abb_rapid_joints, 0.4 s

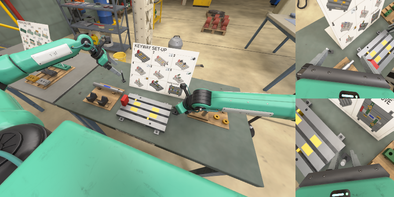R joints 92 31 -109 119 -117 51 43, 506 -3 43, 26 38 -89, 83 -56 0, 35. L joints 86 81 -83 107 -76 62 -25, 572 409 178, 37 -42 -83, -74 -67 1, 110. Torso joints 636. Base. Camera 126 29 562, 59 23 -78, 36 -93 0
T_ROB_R: MoveAbsJ [91.5,30.5,-109.3,118.8,-117.2,51.3,42.6], vmax, fine, tool0;
T_ROB_R: g_MoveTo 35.3;
T_ROB_L: MoveAbsJ [86.4,80.9,-83.4,107.5,-75.8,61.8,-24.7], vmax, fine, tool0;
T_ROB_L: g_MoveTo 110.0;
Set_torso [636.4];
Set_base [0.0,0.0,0.0];

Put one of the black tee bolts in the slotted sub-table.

T_ROB_R: MoveAbsJ [91.6,30.5,-109.3,118.6,-116.7,51.1,41.8], vmax, fine, tool0;
T_ROB_R: g_MoveTo 0.3;
Set_base [-0.1,0.2,0.0];
